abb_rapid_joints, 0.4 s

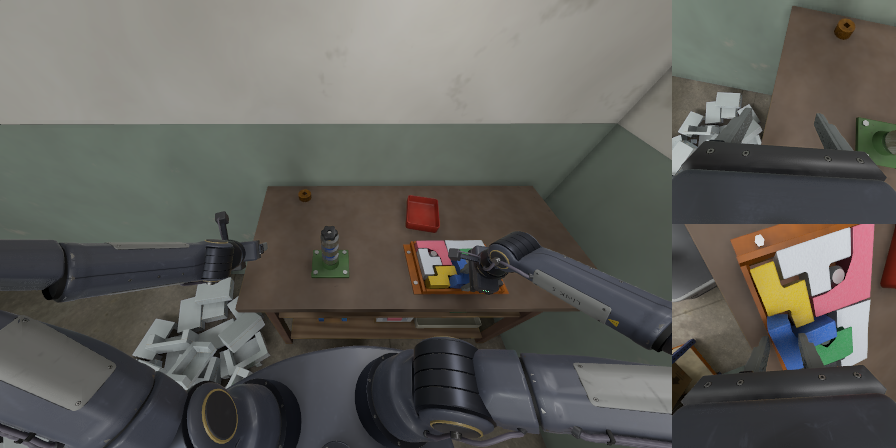R joints 114 41 90 127 102 -56 -52, 293 -435 66, 19 -8 -98, 91 -36 21, 41. L joints 19 24 29 131 63 -31 103, 472 178 117, 64 -3 -77, -5 -100 0, 90. Torso joints 512. Camera 47 -13 700, 63 -10 -77, -17 -99 0
T_ROB_R: MoveAbsJ [113.6,41.4,90.5,127.1,102.2,-56.4,-51.9], vmax, fine, tool0;
T_ROB_R: g_MoveTo 40.9;
T_ROB_L: MoveAbsJ [18.8,24.2,28.9,130.7,63.3,-30.6,103.4], vmax, fine, tool0;
T_ROB_L: g_MoveTo 90.0;
Set_torso [511.5];

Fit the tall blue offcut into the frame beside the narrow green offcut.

T_ROB_R: MoveAbsJ [114.7,41.9,92.3,124.9,107.7,-60.9,-62.2], vmax, fine, tool0;
T_ROB_R: g_MoveTo 41.7;
T_ROB_L: MoveAbsJ [18.8,24.2,28.9,130.7,63.3,-30.6,103.3], vmax, fine, tool0;
